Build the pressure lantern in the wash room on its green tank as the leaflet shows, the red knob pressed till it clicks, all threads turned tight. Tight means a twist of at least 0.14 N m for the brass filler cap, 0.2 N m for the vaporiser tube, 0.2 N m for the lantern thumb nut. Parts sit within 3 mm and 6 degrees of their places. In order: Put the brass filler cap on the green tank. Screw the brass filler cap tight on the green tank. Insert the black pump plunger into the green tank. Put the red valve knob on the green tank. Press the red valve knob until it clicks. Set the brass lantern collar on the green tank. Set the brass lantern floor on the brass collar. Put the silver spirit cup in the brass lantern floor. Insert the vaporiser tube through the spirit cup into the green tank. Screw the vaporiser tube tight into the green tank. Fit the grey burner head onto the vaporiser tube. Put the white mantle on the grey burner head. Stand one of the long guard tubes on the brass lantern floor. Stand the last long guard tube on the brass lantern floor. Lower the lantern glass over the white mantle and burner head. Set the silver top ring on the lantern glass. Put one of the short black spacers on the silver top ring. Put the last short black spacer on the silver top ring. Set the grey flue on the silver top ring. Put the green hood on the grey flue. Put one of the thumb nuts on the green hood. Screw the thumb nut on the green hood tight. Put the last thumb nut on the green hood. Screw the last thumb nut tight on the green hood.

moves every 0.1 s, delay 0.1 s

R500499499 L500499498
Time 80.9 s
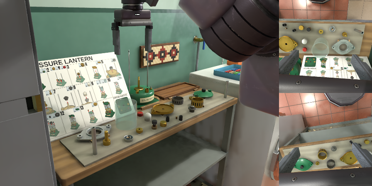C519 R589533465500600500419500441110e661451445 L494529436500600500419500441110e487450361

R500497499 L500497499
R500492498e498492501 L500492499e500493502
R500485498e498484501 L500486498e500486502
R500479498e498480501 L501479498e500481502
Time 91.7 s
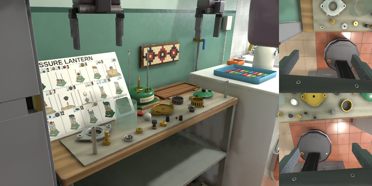C519 R563520467498600502575500566110e636433466 L472520401499600502584500555110e471431328

L501499499
hold
hold
hold
hold
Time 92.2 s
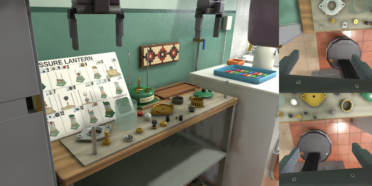C519 R562520467498600502575500566110e636433466 L472520401499600502586500552110e471432327

hold
L502499498
hold
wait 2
B502498500
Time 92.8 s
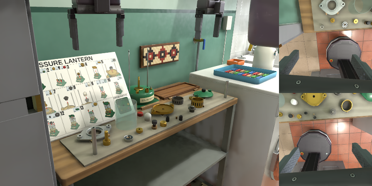C519 R562520467498600502575500566110e636433466 L472520401499600502586500552110e471432327

B508492502
B517483504
B526474506
B534466507
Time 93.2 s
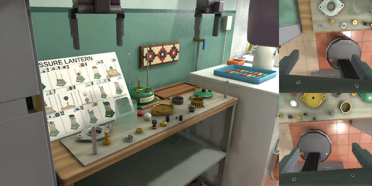C519 R562520470498600503575500566110e636433472 L472520403499600503585500552110e472432331

B539461509
B542458510
B544457510
B543457509
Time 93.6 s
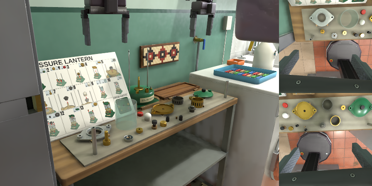C519 R563521495498600502573500568110e637434496 L475520426499600502584500554110e476432352

B540459509
B536464508
B531470507
L501499497 B523477505
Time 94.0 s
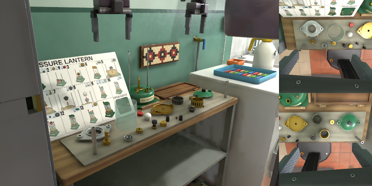C519 R563520520498600502571500570110e637433523 L477520448498600502582500557110e480432373

B515485504
B506494502
hold
hold
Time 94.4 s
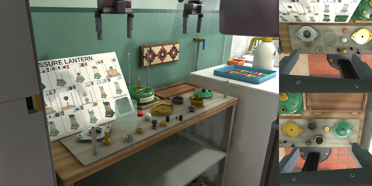C519 R563521530498600501571501571110e636433534 L477520457498600502582500558110e481432381

hold
hold
hold
hold
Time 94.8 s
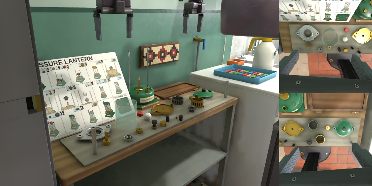C519 R562520528498600502570500571110e636433533 L477520455499600502582500558110e481432382

hold
hold
hold
R498504494500498501460
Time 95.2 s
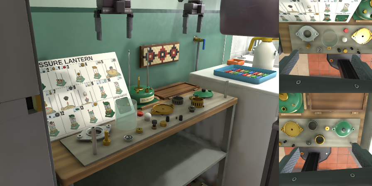C519 R562520529498600502570500571110e636433533 L477520456499600502582500558110e481432382

R495512489501495503460
R490522480501491505460
R486530470502488507500
R483536463502486509460
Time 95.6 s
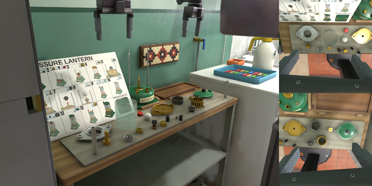C519 R560526524494600502565502576105e634436535 L477520456499600502582500558110e481432382

R481539460502484510460
R481540459502483510465e471517505
R481540460502484511500e469518503
R480540460502484511500e466525502
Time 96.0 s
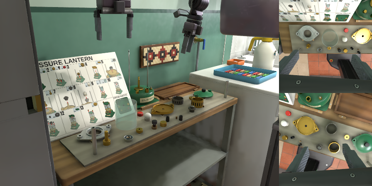C519 R551543507480598503544507589070e624443537 L477520456498600502582500558110e481432382

R481540459502483510500
R481539459502483510500
R481539459503484511500
R481540459503484511500
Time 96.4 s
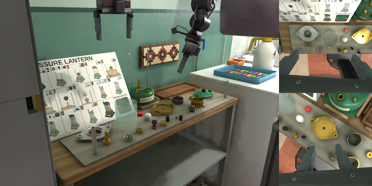C519 R542561489465594499519509598041e608455537 L477520456499600502582500558110e481432382

R481540459502483510500e467536489
R481539460502483510500e477543488
R482539460502483511500e488554488
R484537462502484510500e497557488
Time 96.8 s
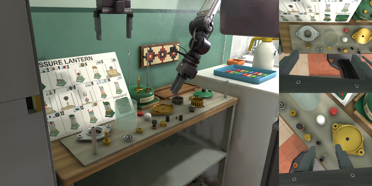C519 R532579471453588491493506600041e594473532 L477520456499600502582500558110e481432382

R485533467502486509500e502553487
R489524476502490507500e504539489
R494514486501494504500e501521492
R498506494500497502500
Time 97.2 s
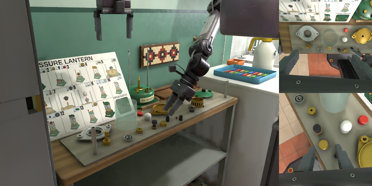C519 R526593456445582484473501596041e594495527 L477520456499600502582500558110e481432382

hold
hold
R501500501
R500500500
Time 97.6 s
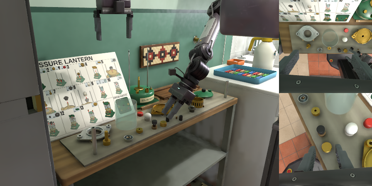C519 R525594454444581482470500595041e593496526 L477520456499600502582500558110e481432382

R495504498
R491509498
R493512498
R496513499e502513494
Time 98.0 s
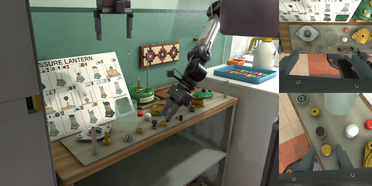C519 R523597454444581482470500595041e592498524 L477520456499600502582500558110e481432382

R499514499e506516495
R501512500e506513496
R502506501e503507498
hold
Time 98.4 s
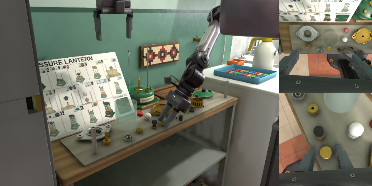C519 R521603454444581482470500595041e593504522 L477520456499600502582500558110e481432382

hold
R501499500501500500480
hold
hold
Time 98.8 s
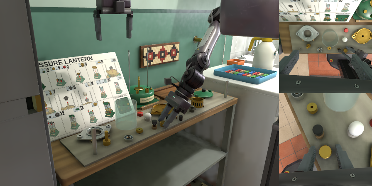C519 R521603454444581483470500595041e594504522 L477520456499600502582500558110e481432382

hold
hold
hold
hold
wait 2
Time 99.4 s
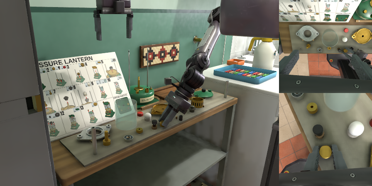C519 R521603454444581483470500595026e594504522 L477520456499600502582500558110e481432382

hold
R502500501
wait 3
R502493501 L505506499501500501460
R501485503 L509514498503500502460
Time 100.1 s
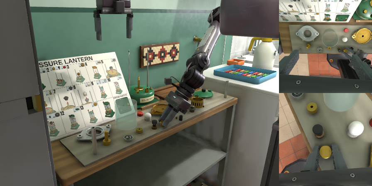C519 R521603454444581483470500595026e594504522 L477520456499600502582500558110e481432382

R496479511 L516526496505501504460e490523490
R493477522499499500500 L522537495508501505500e486537486
R488480537499498500500 L525545494510501506460e488541485
R484483548500498501500 L527548494510501507460e489545486
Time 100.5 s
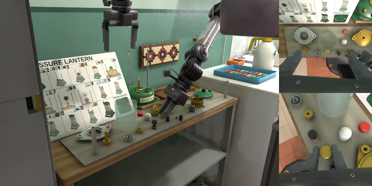C519 R520595460444581482470500595026e596498526 L483532454493599510582500557092e477442377

R483485554500498500500 L529549494511501507460e493547489
R482485555500498500500 L528549494511501507472e496543490
R483485554500497500500 L528549493511501507500e497534494
R483485551 L527548493511501507500e499525496
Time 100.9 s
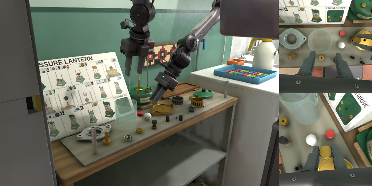C519 R512588482445581480467500594026e601488533 L495554452484595526583499556035e474462372

R488489540500499500500 L522538494509501506500e501522495
R491492527 L517528495506501505500e503522493
R493494522501499500500 L515525496505501504500e504523491
R494493521 L514525496506501504500e503520496
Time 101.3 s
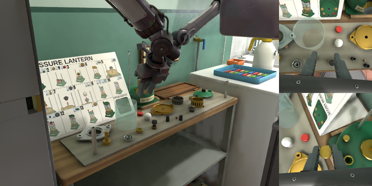C519 R506584501445581479464500593026e602483535 L504571449476589538584500555035e474472370

R496495516500499500500 L513525496506501504500e501522505
R497496512 L513523497505501504500e500526512
R498497509 L513523497505501504500e500530520
R499497506 L512521497505501503500e502530521
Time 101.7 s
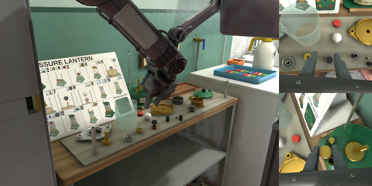C519 R503582508446581478463500593026e602481535 L510582447471585544584500554035e475483372

L510517498505501503500e504527515
L508511498e505520508
L504504499502500501500
hold
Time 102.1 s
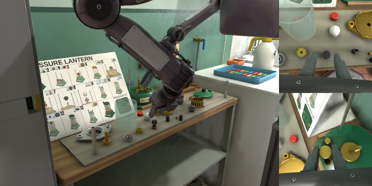C519 R502581510446581478463500593026e602480535 L514590446469581549584500554035e477494378

hold
hold
L502499500
R498500499
R491501498
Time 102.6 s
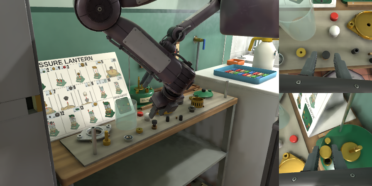C519 R502581510446581478463500593026e602481535 L514590446469581550584500554035e477495378

R485502497500499501500
R484502497
R488502498
R496503499
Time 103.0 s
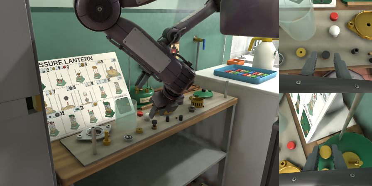C519 R496582509445581478462500593026e597483532 L514590446469581550584500554035e477495378

R501504500
R502505500
R502506500
R502507500
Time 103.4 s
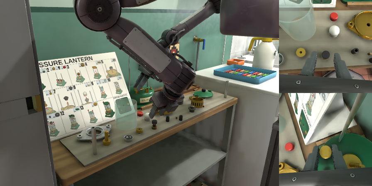C519 R495585509445581478462500593026e595484531 L514590446469581550584500554035e477495378

R501506500
hold
hold
hold
